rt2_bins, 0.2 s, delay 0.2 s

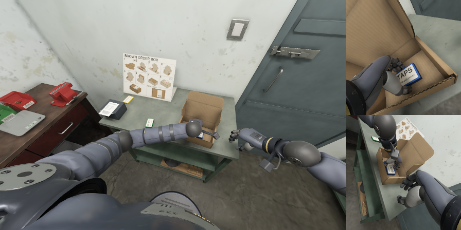R 435 -200 972, 13 12 -98, 72 67 18, 24, tips 15 27 124, 21 66 125, 4 66 125, -12 67 121, -27 69 109. L 524 -23 862, 5 -1 -100, -99 12 -5, 59, tips 15 -11 125, 21 -84 126, 4 -86 125, -13 -89 122, -28 -90 109. Base. Head 15 50. Camera 124 20 1474, 62 17 -77, 26 -97 0

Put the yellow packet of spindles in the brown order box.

0 128 128 128 128 128 128 191 128 128 128 128 128 128 128 128 128 128 128 128 128 128 128 122 130 157 128 128 128 76 128 127 128 128 128 128 128 128 128 128 128 128 128 128 128 128 128 128 128 128
